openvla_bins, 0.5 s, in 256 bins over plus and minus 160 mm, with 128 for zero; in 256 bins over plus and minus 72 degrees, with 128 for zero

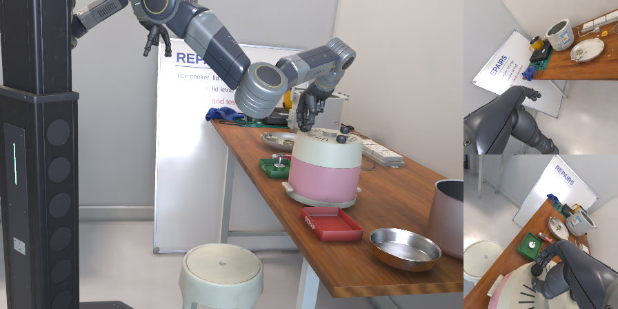R 216 -86 1255, -8 96 27, -19 -28 94, 28, tips 16 27 123, 24 70 125, 7 69 125, -10 42 56, -22 42 51. L -273 -371 1592, -9 96 28, -55 18 -81, 96, tips 15 12 123, 23 -106 124, 6 -106 125, -10 -40 66, -21 -39 60. Base. Camera 460, 9 -96 -28

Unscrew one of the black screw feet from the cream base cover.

127 127 128 119 228 157 80 128 126 128 128 128 128 128 129 128 128 127 131 127 127 130 128 128 128 128 128 128 255 128 128 128 128 128 128 128 128 128 128 128 128 128 128 128 128 128 128
